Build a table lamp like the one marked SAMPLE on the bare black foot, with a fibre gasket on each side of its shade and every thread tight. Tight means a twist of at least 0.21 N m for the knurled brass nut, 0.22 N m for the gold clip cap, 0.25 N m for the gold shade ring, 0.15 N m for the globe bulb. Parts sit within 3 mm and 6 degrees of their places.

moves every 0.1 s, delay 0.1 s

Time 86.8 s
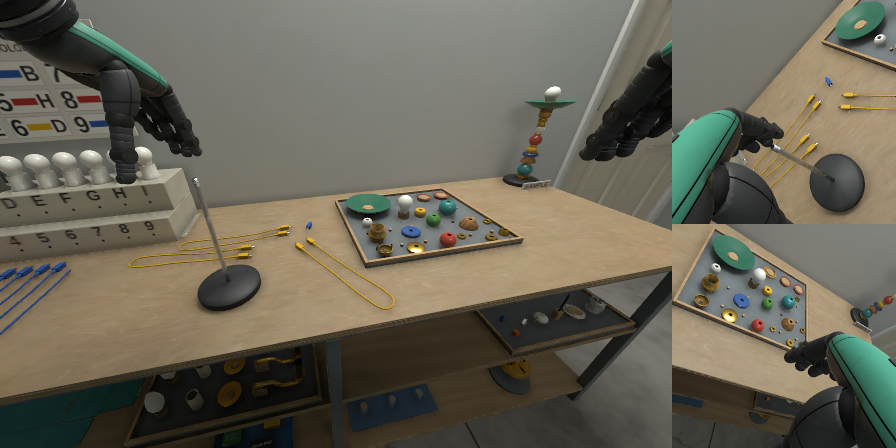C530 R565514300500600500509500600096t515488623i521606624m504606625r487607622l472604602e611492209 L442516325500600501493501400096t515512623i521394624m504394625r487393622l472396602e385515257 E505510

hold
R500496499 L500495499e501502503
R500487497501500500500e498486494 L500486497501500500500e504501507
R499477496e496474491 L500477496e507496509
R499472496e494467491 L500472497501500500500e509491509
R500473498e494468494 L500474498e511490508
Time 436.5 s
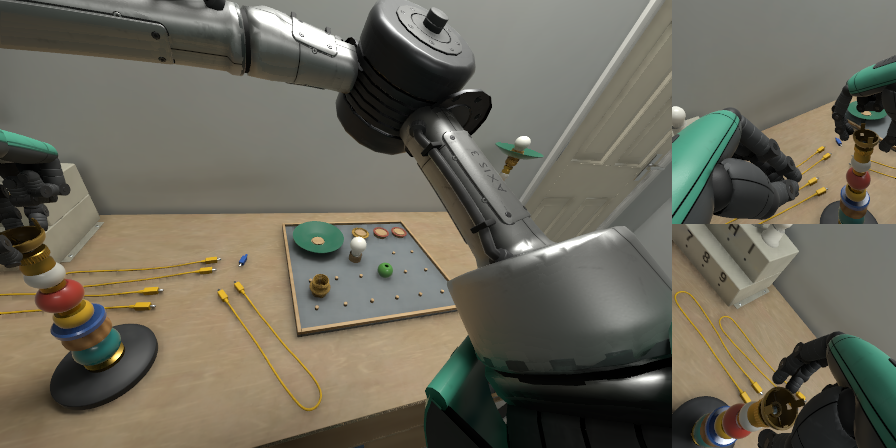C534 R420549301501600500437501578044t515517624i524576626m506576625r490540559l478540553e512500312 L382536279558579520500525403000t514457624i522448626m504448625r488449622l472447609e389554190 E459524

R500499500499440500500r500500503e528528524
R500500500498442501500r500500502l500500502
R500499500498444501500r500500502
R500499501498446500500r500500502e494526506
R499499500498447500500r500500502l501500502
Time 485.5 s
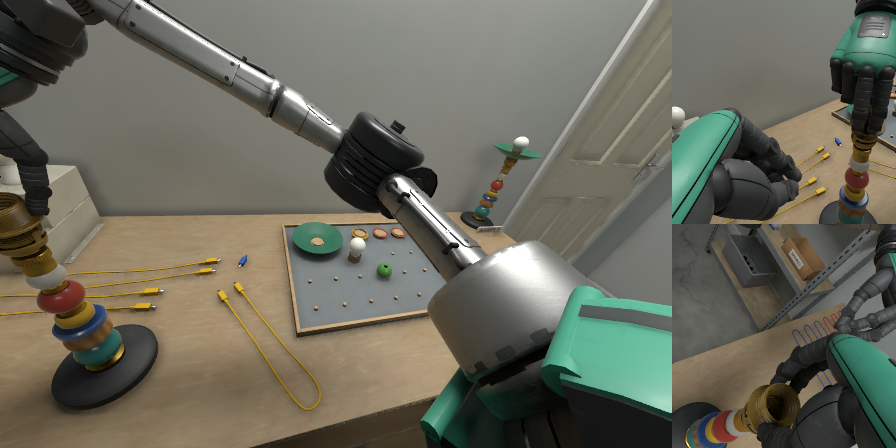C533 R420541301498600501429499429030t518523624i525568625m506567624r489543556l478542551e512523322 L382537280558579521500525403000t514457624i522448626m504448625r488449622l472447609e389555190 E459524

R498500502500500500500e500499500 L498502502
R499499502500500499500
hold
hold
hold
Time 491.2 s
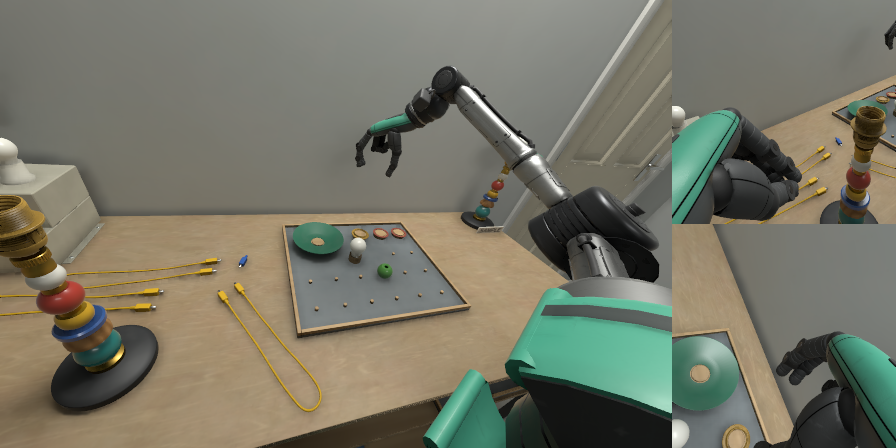C533 R535551398500600501421500561063t515508624i524586625m506585625r490540566l478539559e588533315 L382537280558579520500525403000t514457624i521448626m504448625r488449622l472447609e389555189 E459524

R531531527500512500500e502503499
R525538523500510500500
R519545517501507500500
R515549512501505500500
R511551509500504500500
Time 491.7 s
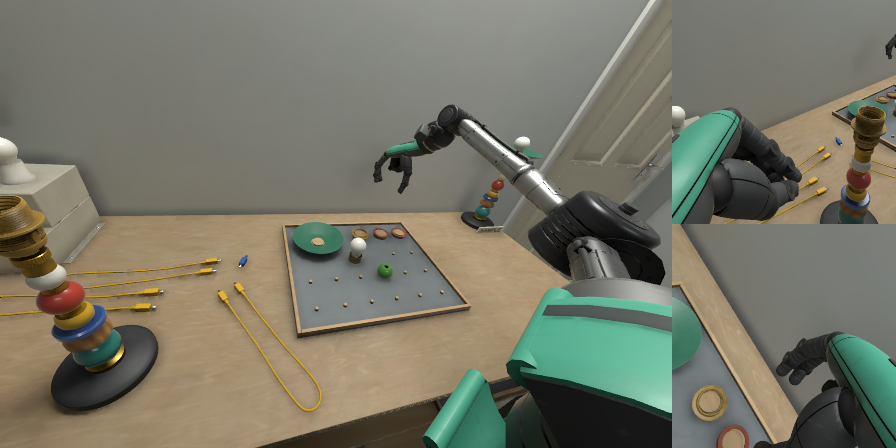C534 R550570410500600501433500574063t515508624i524586625m506586625r490540566l478539559e589535314 L382537280558579520500525403000t514457624i521448626m504448625r488449622l472447609e389554189 E459524

R509552508500504500500
R508553507501503500500
R507548506501503501500
R506539505
R504526503500501500500
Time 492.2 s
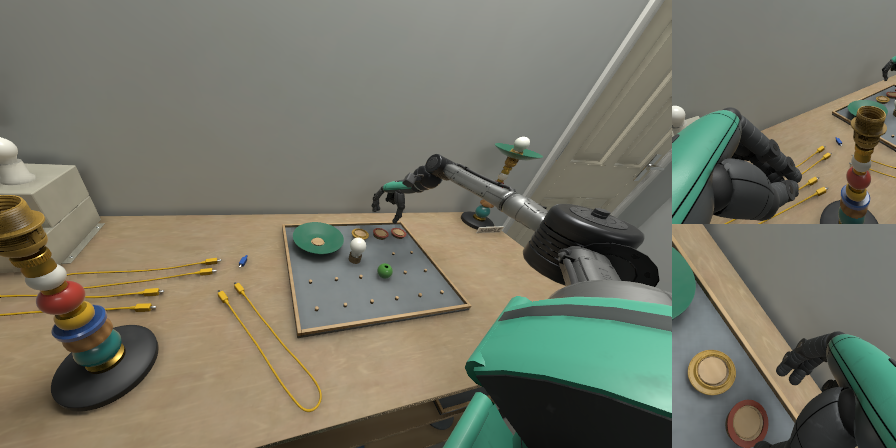C534 R555595414500600501437499578063t515508624i524586625m506586625r490540566l478539559e588539315 L382537280558579520500525403000t514457624i521448626m504448625r488449622l472447609e389554189 E459524

R502512501
hold
hold
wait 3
R499500500
hold
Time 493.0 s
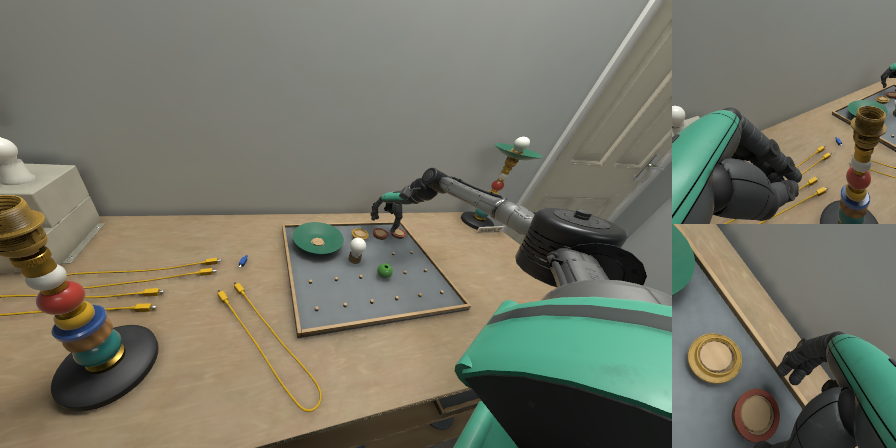C534 R556602415500600501438499578063t515508624i524586625m506586625r490540566l478539559e587540316 L382537280558579520500525403000t514457624i521448626m504448625r488449622l472447609e389554189 E459524

hold
hold
R501509500500501501500
R501518500
R500521500
R500517501501500501500
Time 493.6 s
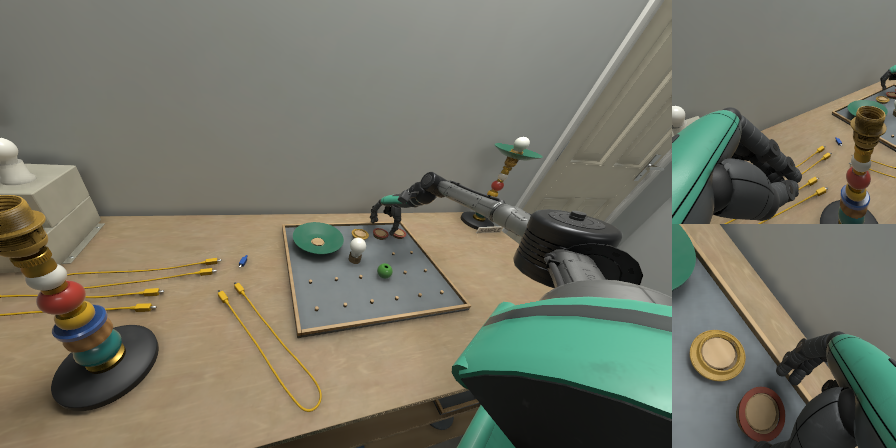C534 R556607415500600501438499579063t515508624i524586625m506586625r490540566l478539559e586542317 L382537280558579520500525403000t514457624i521448626m504448625r488449622l472447609e389554190 E459524

R501509500
hold
R500499500
hold
R500500500
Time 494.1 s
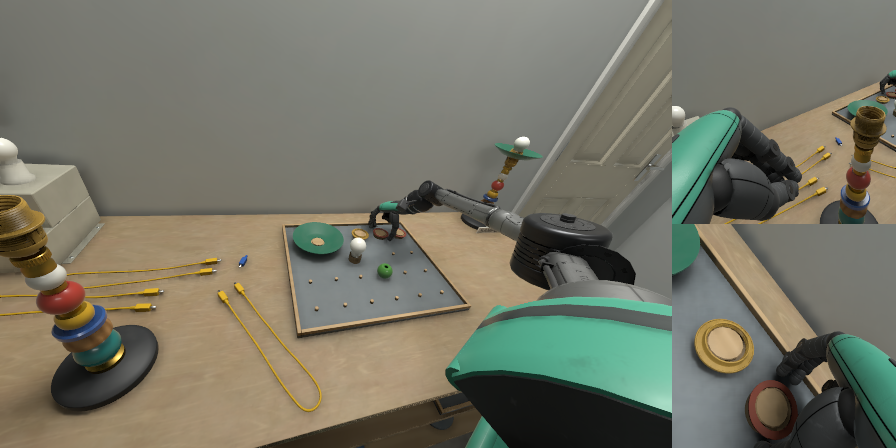C534 R556610415499600502438498579063t515508624i524586625m506586625r490540566l478539559e585543317 L382537280558579520500525403000t514457624i521448626m504448625r488449622l472447609e389554190 E459524

R500502500
R500504500
R500506500
R500506500
R500500499t499500500
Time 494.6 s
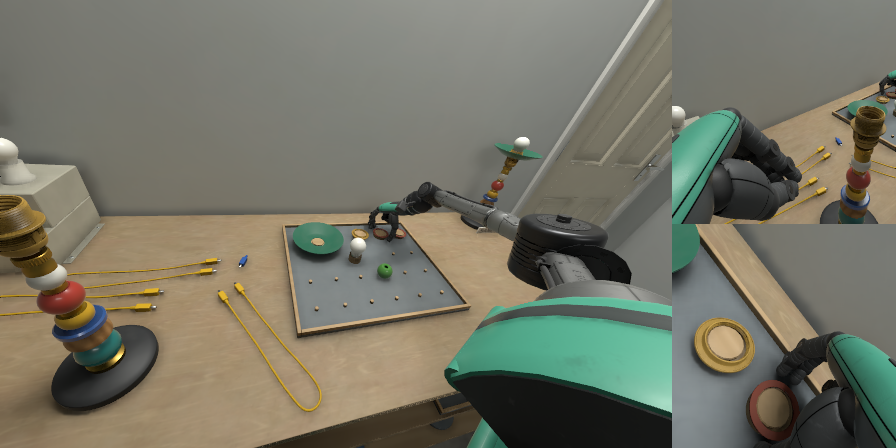C533 R556611416499600502439498579063t515507624i524586625m506586625r490540566l478539559e585543318 L382537280558579521500525403000t514457624i521448626m504448625r488449622l472447609e389555190 E459524

hold
hold
hold
hold
hold
R501499499499500500500t500506500i500495500m500495500
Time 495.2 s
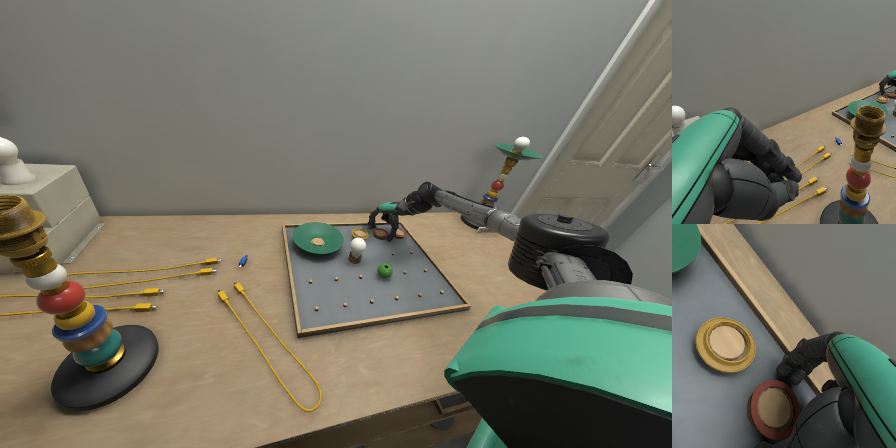C534 R556611415499600502438498579063t515507624i524586625m506586625r490540566l478539559e585543317 L382537280558579520500525403000t514457624i521448626m504448625r488449622l472447609e389554190 E459524

R501498499
R500498499t500506500i500495500m500495500
Rt500505500i500495500m500495500
Rt500501500i500499500m500499500
R500499500t500501500r500500499l501501499 Li500502499
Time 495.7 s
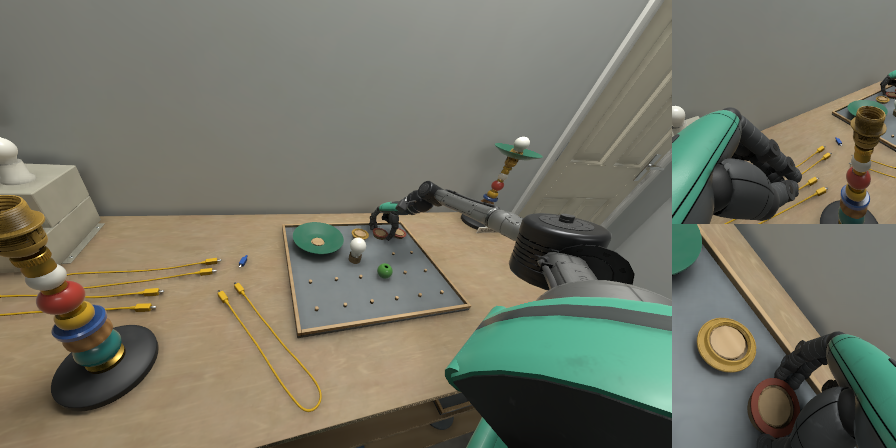C534 R556611415499600501438499579050t515514624i524580625m506579625r490540566l478539559e585543317 L382537280558579520500525403000t514457624i521448626m504448625r488449622l472447609e389554190 E459524

Rt500502500
Ri500499500m500499500r500501498
Rm500499500l500500499
Ri500498500
hold
R500498500
R500487500
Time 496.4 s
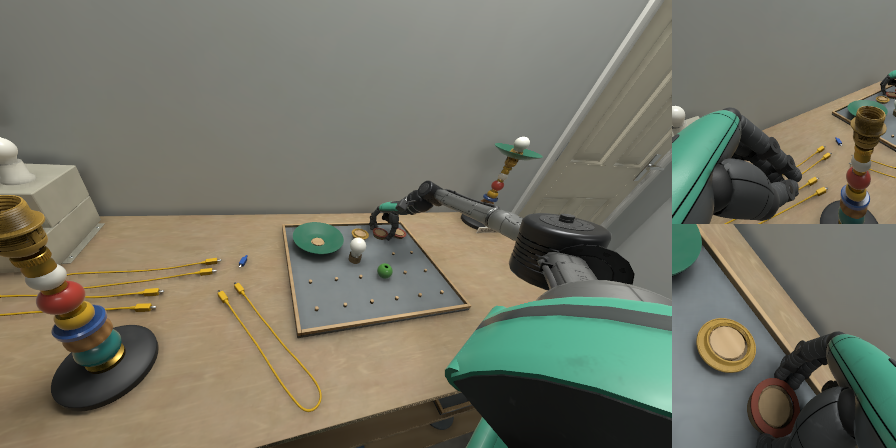C534 R556610415499600501438499579051t515514624i524580625m506579625r490541564l479539558e585543317 L382537280558579520500525403000t514457624i522448626m504448625r488449622l472447609e389554190 E459524

R500473499
R498459497 Li499503499
R496450495
R495445495
R495445494 Li500503499
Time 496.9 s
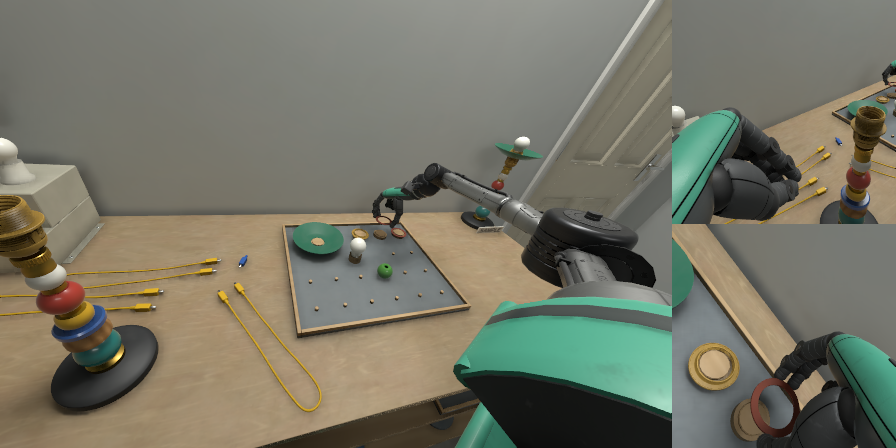C534 R554592413499600501439498579050t515514624i524580625m506579625r490541564l479539558e590538314 L382537280558579520500525403000t514457624i521448626m504448625r488449622l472447609e389554190 E459524

R495446494
R494446495500499499500
R494446495
R494446494
R492446492
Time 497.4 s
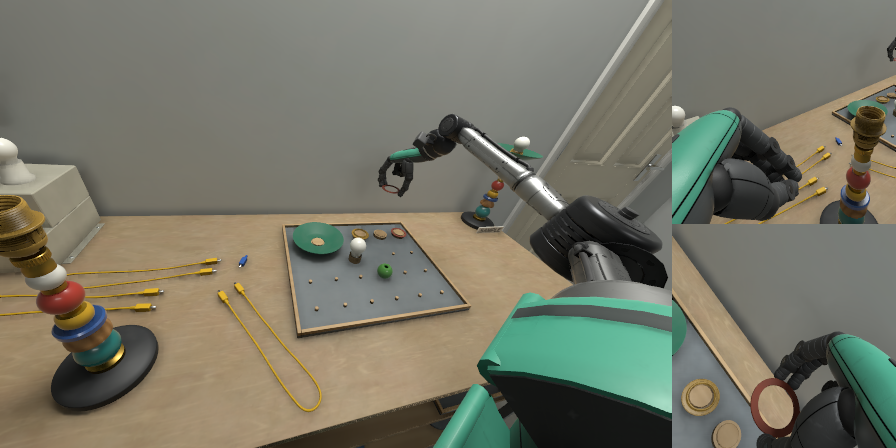C534 R551566411499600501438498579050t515514624i524580625m506579625r490541564l479539558e589535314 L382537280558579520500525403000t514457624i522448626m504448625r488449622l472447609e389554190 E459524

R488448489
R481454483
R474461477e498492502
R467471472e502495498
R463481468e504497497
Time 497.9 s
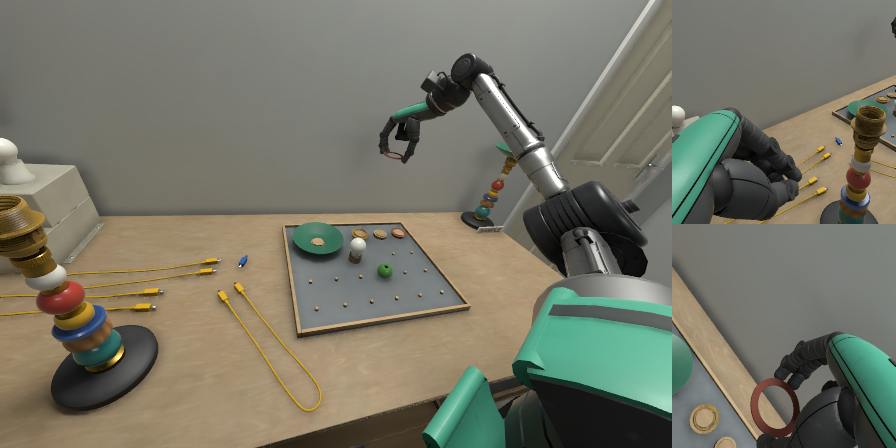C534 R541539402499600501438498579050t515514624i524580625m506579625r490541564l479539558e586530316 L382537280558579520500525403000t514457624i522448626m504448625r488449622l472447609e389554189 E459524

R461492465
R460498465
R459501465500499500500
R459500465
R459500464
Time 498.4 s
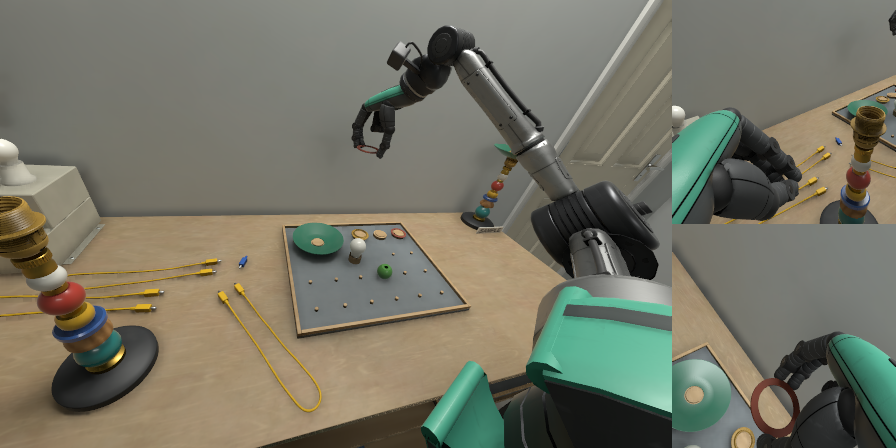C533 R521536386499600502438498578050t515514624i524580625m506579625r490541564l479539558e587531316 L382538280558579520500525403000t514457624i522448626m504448625r488449622l472447609e389555190 E459524

R459500464499500500500
R459500465
R459500465e485496510 Li499504499
R459500465e483494510
R459499465500499500500e479494511 Lt501496499
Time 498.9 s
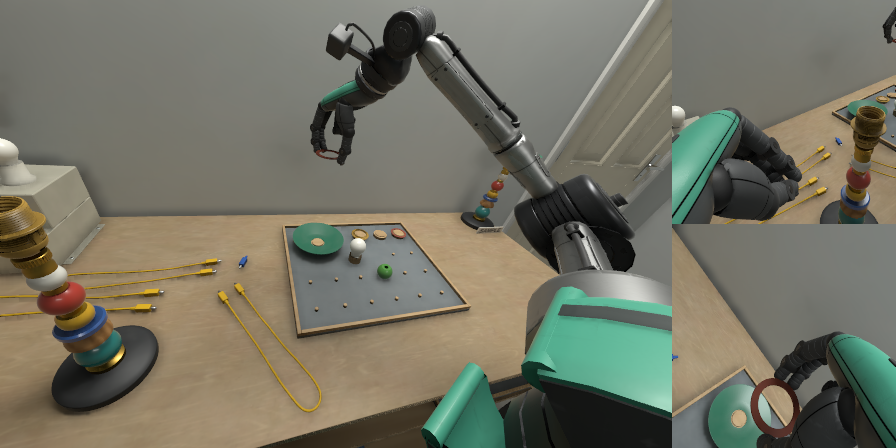C534 R497536365499600501438498578050t515514624i524580625m506579625r490541564l479539558e580529320 L382537280558579520500525403000t514457624i522448626m504448625r488449622l472447609e389555190 E459524

R459499465e475493512 Lt501497499
R459500465
R459500465 Li500503499
R459499465
R459499465
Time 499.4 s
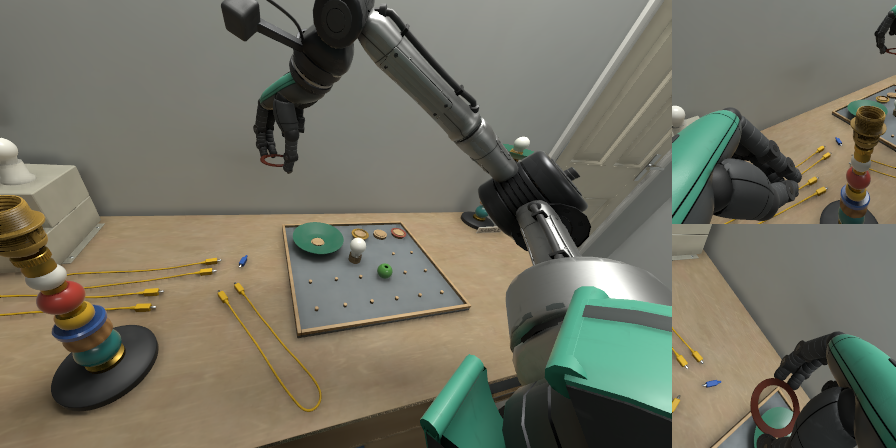C534 R474535346499600501437498578050t515514624i524580625m506579625r490541564l479539558e564526326 L382537280558579520500525403000t514458624i522449626m504448625r488449622l472447609e389554190 E459524

R459500465500499500500
R459500465e460488504
R459500465
R460499465
R459500464
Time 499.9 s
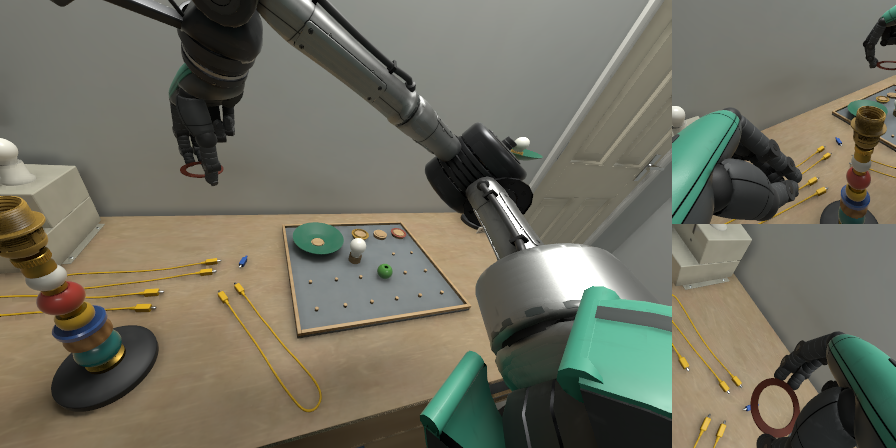C534 R454535330499600501436499577050t515514624i524580625m506579625r490541564l479539558e546521328 L382537280558579520500525403000t514457624i522449626m504448625r488449622l472447609e389554190 E459524

R459500465
R459500465
R459499465500499501500e456488485
R460499465e458488482
R467500471e464493483
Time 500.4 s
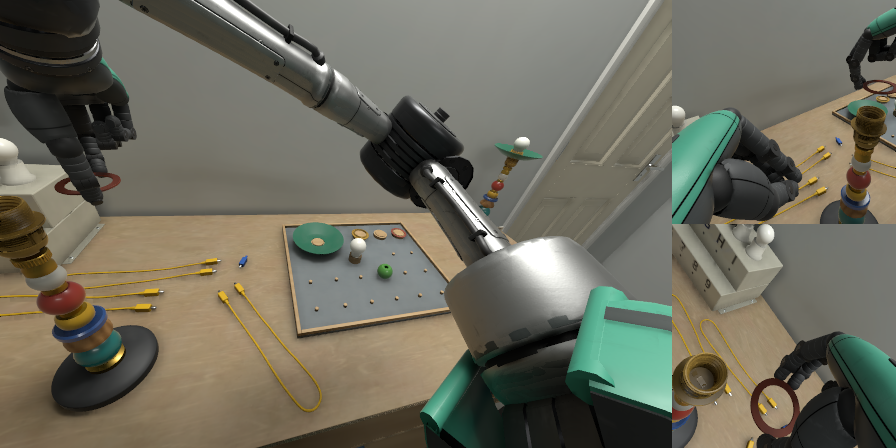C534 R432535311499600501436499577050t515514624i524580625m506579625r490541564l479539558e521516323 L382537280558579520500525403000t514457624i522449626m504448625r488449622l472447609e389554190 E459524

R475500478e474495486
R487501488
hold
R501499500
hold
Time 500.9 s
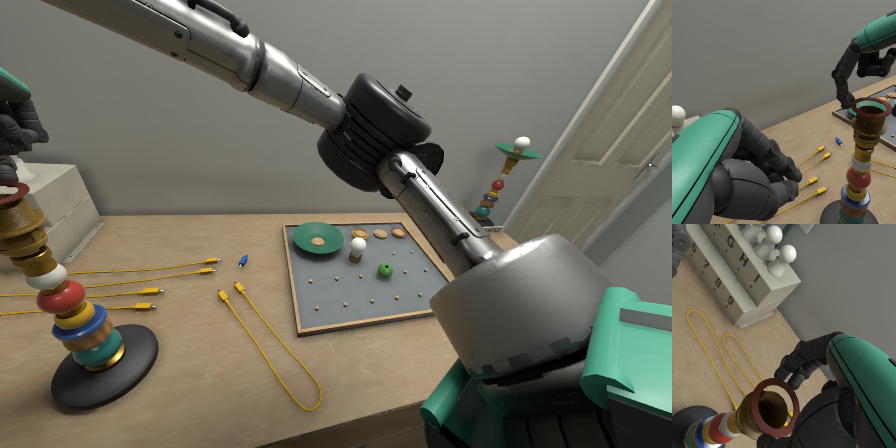C534 R421535301499600501436498577050t515514624i524580625m506579625r490541564l479539558e510513317 L382537280558579520500525403000t514457624i522449626m504448625r488449622l472447609e389554190 E459524

hold
hold
R500502500
R501505500
R501506500
R501506500
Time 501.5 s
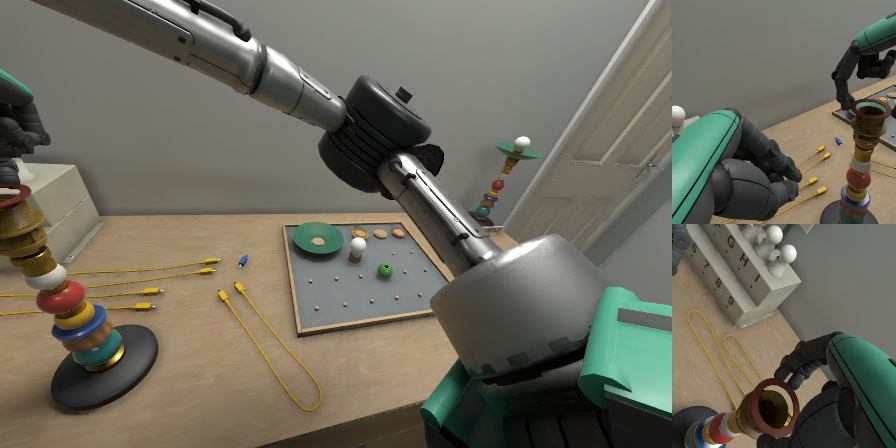C534 R421536301498600501436498576050t515514624i524580625m506579625r490541564l479539558e510514318 L382537280558579520500525403000t514457624i522449626m504448625r488449622l472447609e389554190 E459524

R500508500
R500509500
R500511500t500502500m500499500
R501511500i500499500
R501507500m500498500r500499502l500500502
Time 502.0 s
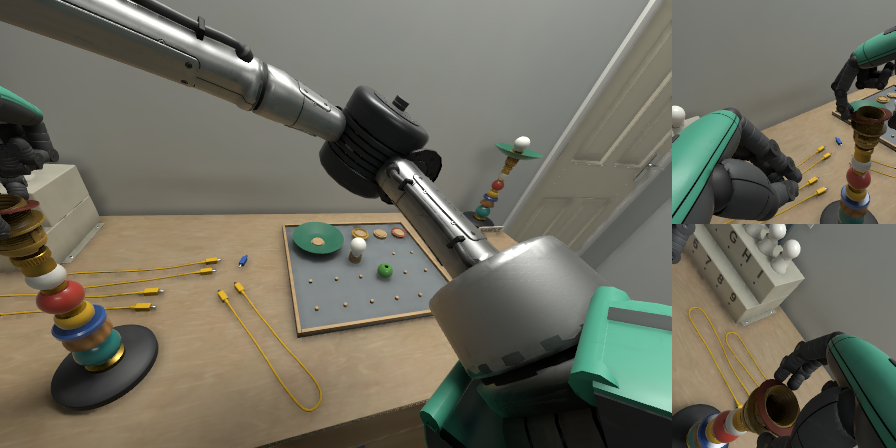C534 R421542301498600501436498576048t515516624i524579625m506579625r490541564l479539558e511517319 L382537280558579520500525403000t514457624i522449626m504448625r488449622l472447609e389554190 E459524

Rt500501500i500499500m500499500l500500501
Rr500500501
Rt500502500i500499500r500501499l501500499
hold
Rt500501500i500501500m500501500r500500499
Rt500496500i500504500m500505500r500500501l500500501
Rt500492500i500507500m500508500
Rt500492500i500507500m500507500
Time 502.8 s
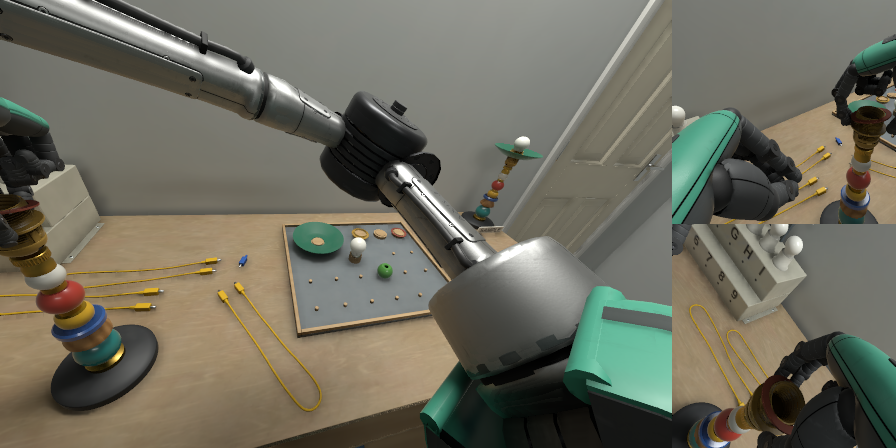C534 R421543301498600501436498576049t515516624i524579625m506579625r490540565l479539558e511517319 L382537280558579520500525403000t514457624i522449626m504448625r488449622l472447609e389554190 E459524

Rr500500501
Rm500502500
hold
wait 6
R500497501496500498500
R500495502492500496500
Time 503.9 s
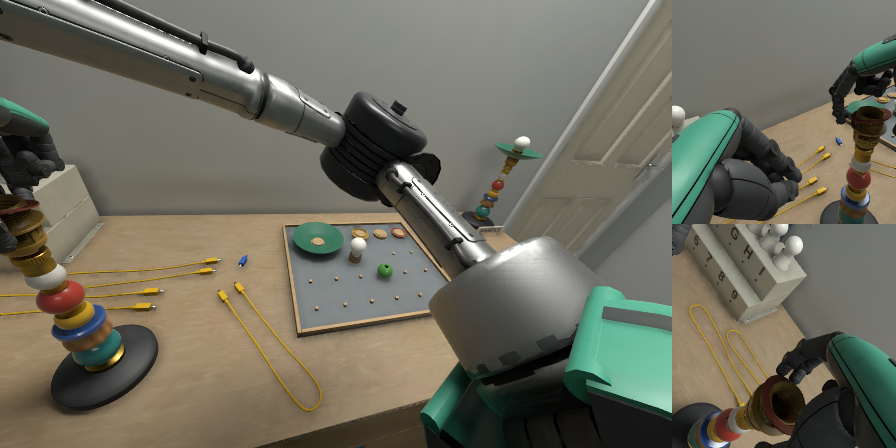C534 R421543301499600500436499576063t515508624i524586625m506586625r490540566l479539559e511517319 L382537280558579520500525403000t514457624i522449626m504448625r488449622l472447609e389554190 E459524

R499494503488500495500
R499493503486500494500
R499494502488500494500
R500495501492500496500
R500497501496500498500
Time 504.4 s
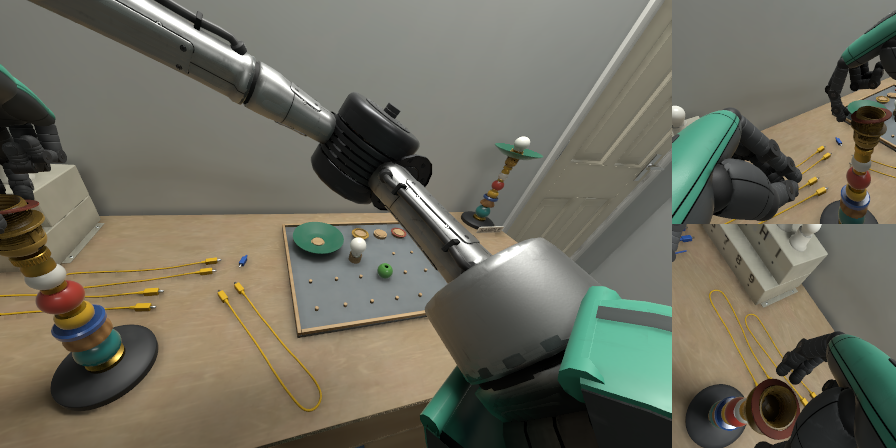C534 R421540301508598481437519575064t515508624i524586625m506586625r490540566l479539559e508518318 L382537280558579520500525403000t514457624i522449626m504448625r488449622l472447609e389554189 E459524

hold
hold
hold
Rt500506500i500495500m500495500
hold
Ri500495500m500495500
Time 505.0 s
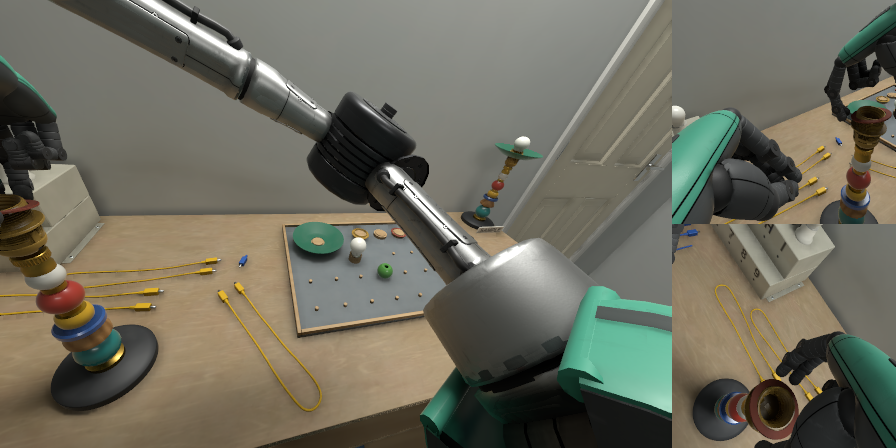C534 R421539302509597478437523574056t515512624i524582625m506583625r490540566l479539559e508518317 L382537280558579520500525403000t514457624i522449626m504448625r488449622l472447609e389554190 E459524

Rt500504500i500495500m500495500
Rt500501500i500499500m500499500
Ri500501500m500501500r500500499l500500499
Rr500500498
Rt500503500i500499500m500499500
hold
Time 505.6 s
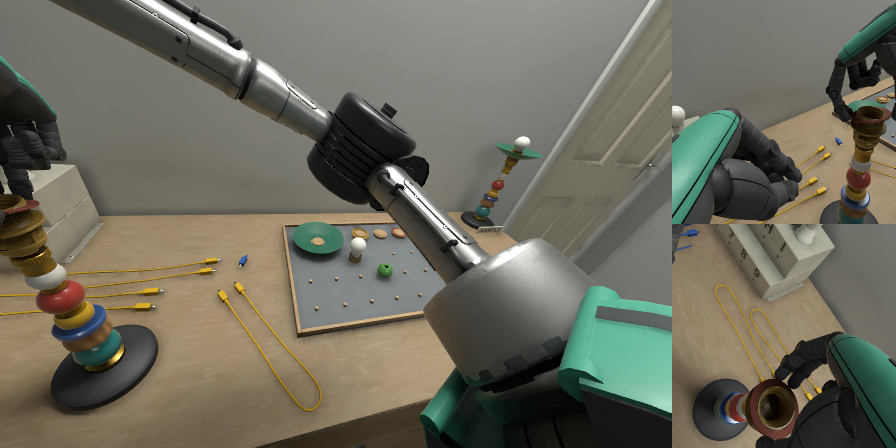C534 R421539302509597478437523574054t515512624i524581625m506581625r490540565l478539558e507518317 L382537280558579520500525403000t514457624i522449626m504448625r488449622l472447609e389554190 E459524

Rl501500499
hold
hold
hold
hold
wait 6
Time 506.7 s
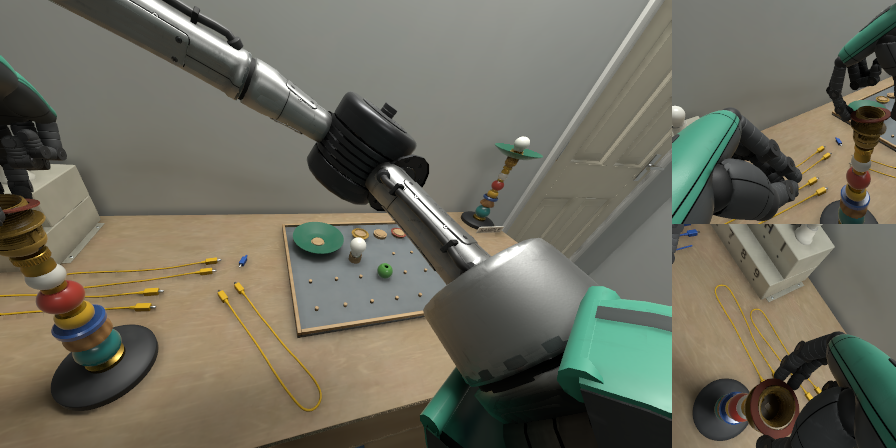C534 R421539302509597478437523574051t515513624i524579625m506579625r490540564l479539558e507518317 L382537280558579520500525403000t514457624i522449626m504448625r488449622l472447609e389554190 E459524

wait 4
R501500499
hold
hold
R501499500i500499500
hold
hold
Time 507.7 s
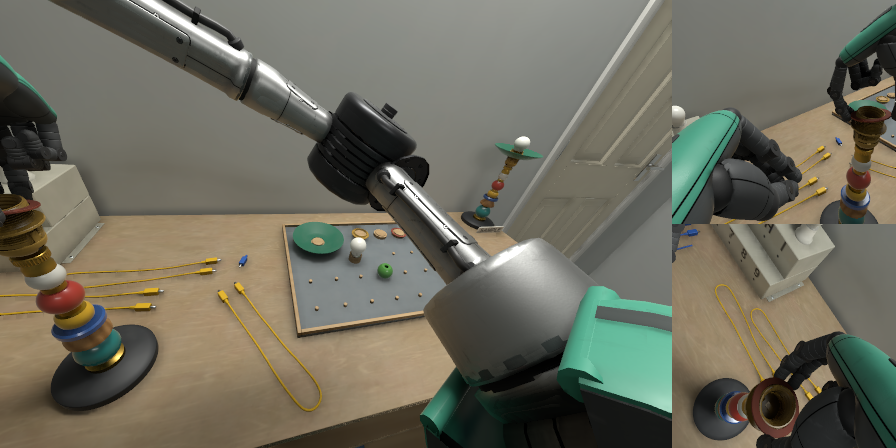C534 R421539301509597478437523574051t515514624i524579626m506579625r490540564l479539558e508518318 L382537280558579520500525403000t514457624i522449626m504448625r488449622l472447609e389554190 E459524

hold
R500499499504500502500
R501497498508500504500
R502496497512500505500
R502496497513500506500
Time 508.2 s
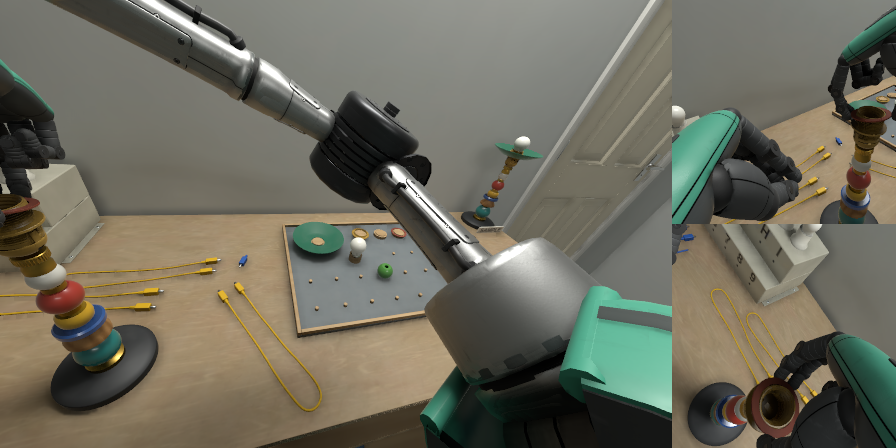C534 R421538301506599485436515576051t515514624i524579626m506579625r490540564l479539558e509517318 L382537280558579520500525403000t514457624i522449626m504448625r488449622l472447609e389554189 E459524

R501497498512500505500
R501498499509500504500
R500499499505500502500
Li500502499
hold
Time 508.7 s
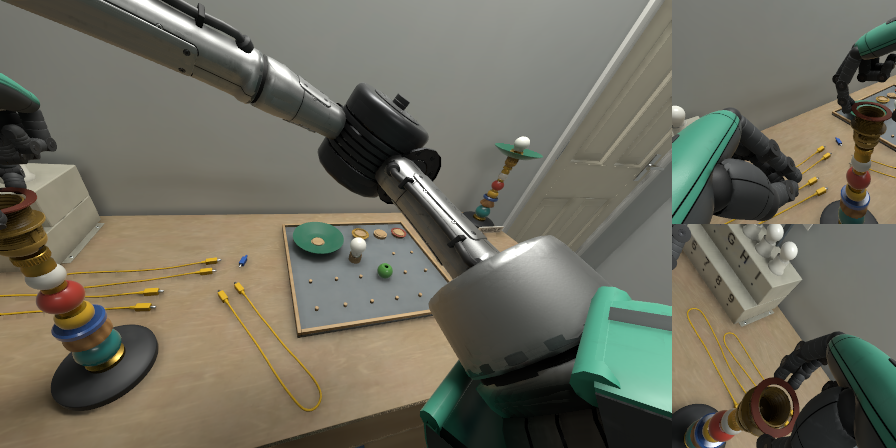C534 R421537301499600501436498577051t515514624i524579626m506579625r490540564l479539558e510515318 L382537280558579520500525403000t514457624i522449626m504448625r488449622l472447609e389554190 E459524

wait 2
Li499503499
R500501499
R500503499
R500504500e501498500
R501503500
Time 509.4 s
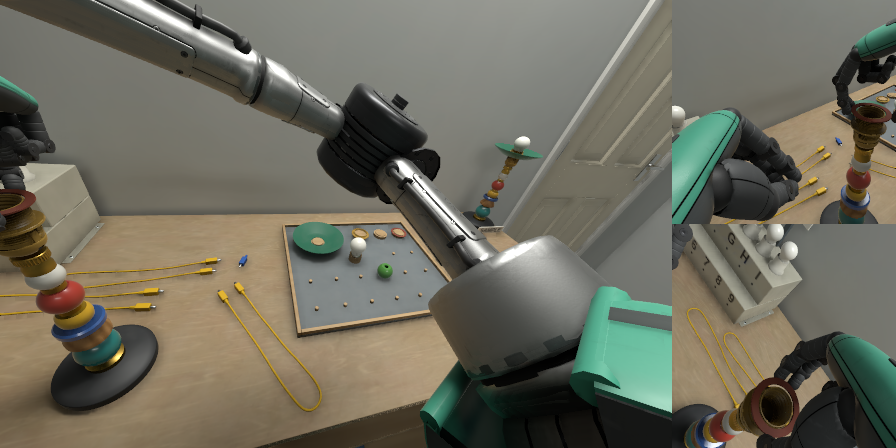C534 R421538301499600501436498577051t515514624i524579626m506579625r490540564l479539558e510515318 L382537280558579520500525403000t514457624i522448626m504448625r488449622l472447609e389554190 E459524

R501501500
hold
hold
R500504500
R500508500
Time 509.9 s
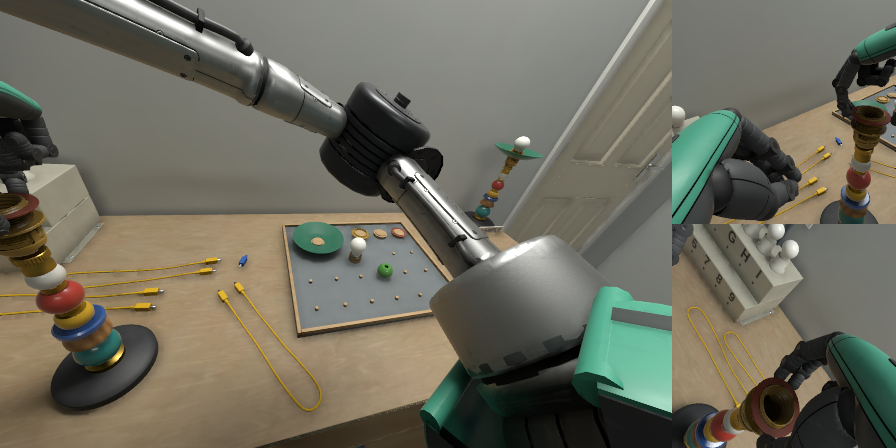C534 R421539301499600501436498577051t515514624i524579626m506579625r490540564l479539558e511515318 L382537280558579520500525403000t514457624i522448626m504448625r488449622l472447609e389554190 E459524

R500509500
R500508500
R500505500
hold
hold
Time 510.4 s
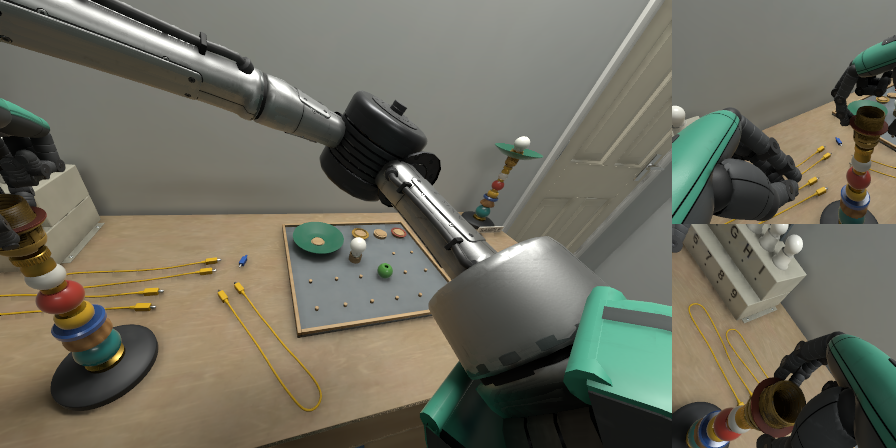C534 R421543301499600501436498577051t515514624i524579626m506579625r490540564l479539558e511517319 L382537280558579520500525403000t514457624i522448626m504448625r488449622l472447609e389554190 E459524

R501500499
Rt500501500
Rt500499500i500501500m500501500
Rt500498500i500502500m500502500
Rt500497500i500503500m500503500
R500499500t500497500i500503500m500503500
Rt500496500i500504500m500504500r500500501l500500501
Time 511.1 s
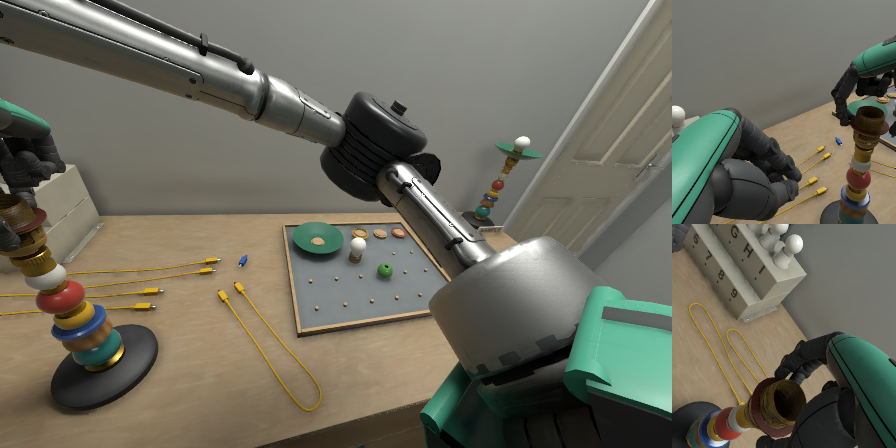C534 R421543301499600501436498577055t515512624i524582626m506582625r490540564l479539558e511517319 L382537280558579520500525403000t514457624i522448626m504448625r488449622l472447609e389554190 E459524

hold
Rr500500502l500500502
hold
hold
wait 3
R504486503501497500500t500506500i500495500m500495500
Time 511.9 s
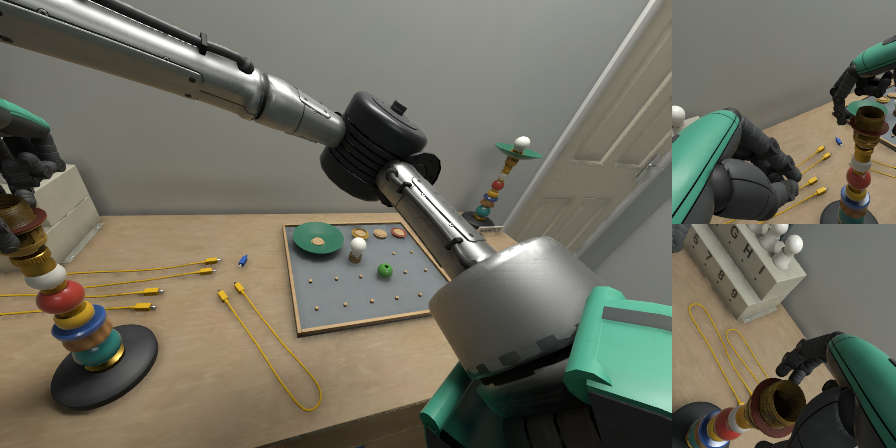C534 R421543301499600501436498577062t515508624i524585626m506585625r490540566l479539560e511517319 L382537280558579520500525403000t514457624i522448626m504448625r488449622l472447609e389554190 E459524

R510475507502492500500t500511500i500489500m500489500
R523484517506480500500t500512500i500488500m500488500
R535502527509469499500t500511500i500488500m500488500e555515524
R542513534510464498500t500510500i500489500m500489500e566522523
R542515534511463496500t500509500i500494500m500495500e566524516
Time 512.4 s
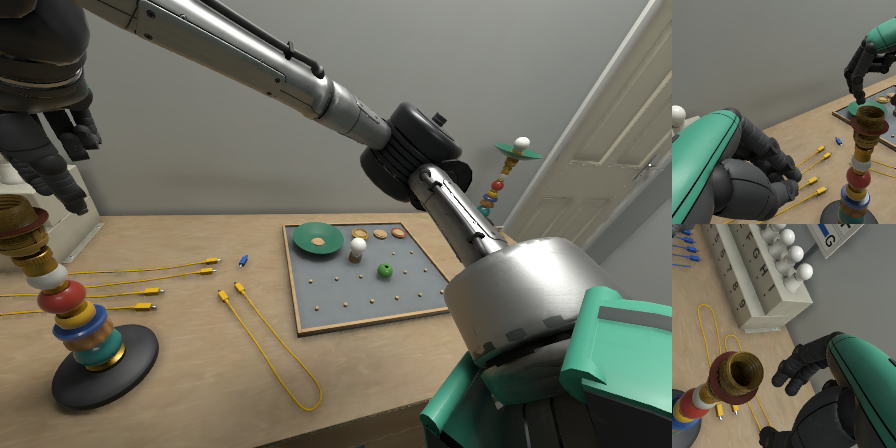C534 R434539312497599513411492544030t515523625i524569626m506569625r490540566l479539560e531521327 L382537280558579520500525403000t514457624i522448626m504448625r488449622l472447609e389554189 E459524

R541517532511463495500t500504500i499496500m500496500e561523508
R541516531511464494500i499498500m500499500
R541517532511464492500t501504498i499496499m500496499r500500499l500500499
R541516533512464490500t500502500i500499500m500499500r500499500l500499500
R541516533512465489500t500501500r500499500
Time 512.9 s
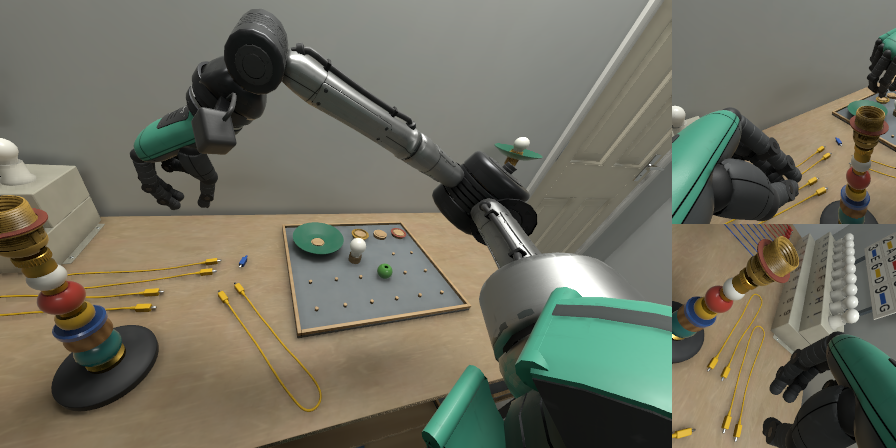C534 R456548330495595532403502478018t515530624i523563625m506564625r490540566l479539559e559532328 L382537280558579520500525403000t514457624i522448626m504448625r488449622l472447609e389555190 E459524

R541516532512465488500r500500501
R541516532512466486500r500501500
R541516533512466485500l500501500
R541516533512467483500e509499497
R540517533513468482500e509499497
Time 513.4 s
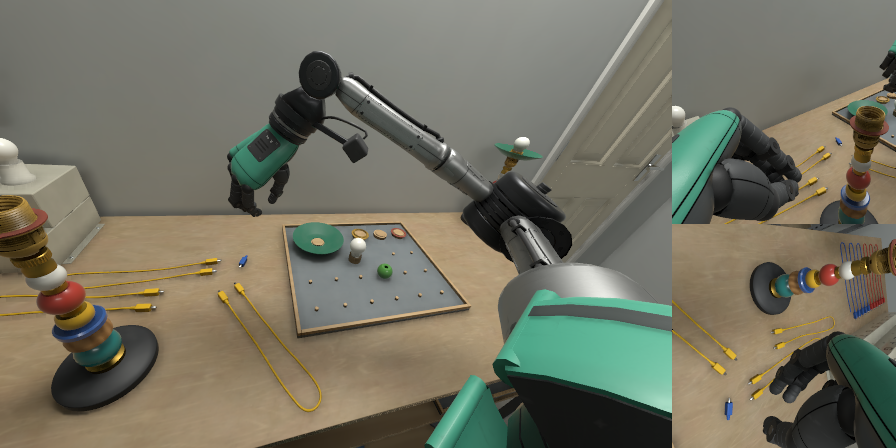C534 R476556346492588547432530433020t515530624i523564626m506564625r490540566l478539560e568534326 L382537280558579520500525403000t514457624i522448626m504448625r488449622l472447609e389555190 E459524

R540518533513469481500e505500498
R540519532513470481500e507501497
R538524530513473482500
R535532528512475483500
R531539525510478485500
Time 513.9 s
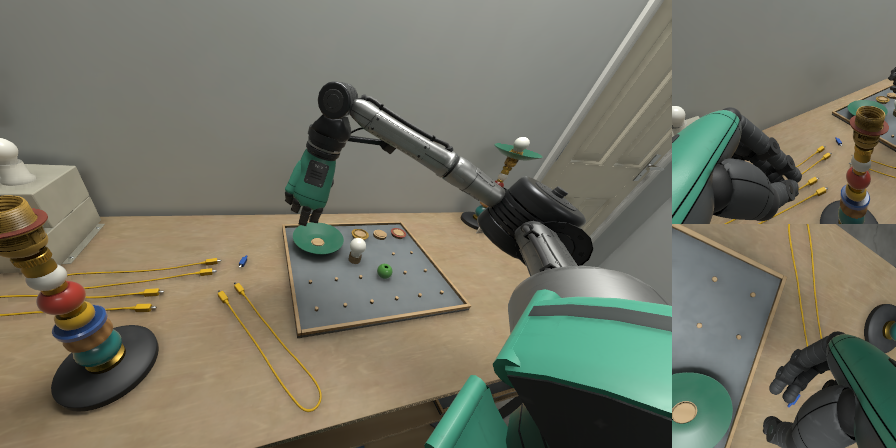C534 R497567363488578562489561421020t515530624i523564626m506564625r490541566l478539560e574535324 L382537280558579520500525403000t514457624i522448626m504448625r488449622l472447609e389554190 E459524

R526544520509482489500
R519549515507486493500
R514550511505489497500
R510544508503492499500
R507533505502495500500
